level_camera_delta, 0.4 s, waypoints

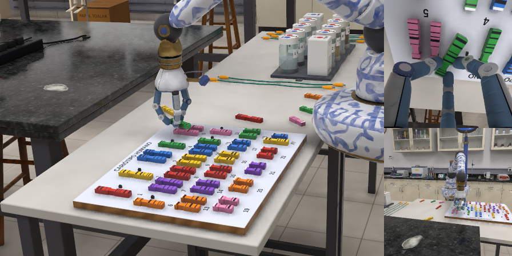R -80 587 1613, 0 100 1, -72 1 -69, 18, tips 0 -18 146, 14 8 146, -15 9 146. Base. Camera 1506, -2 35 93, 100 5 0

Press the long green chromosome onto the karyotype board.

R492513460499456500486t500505498i498496499m501498499 B500500500
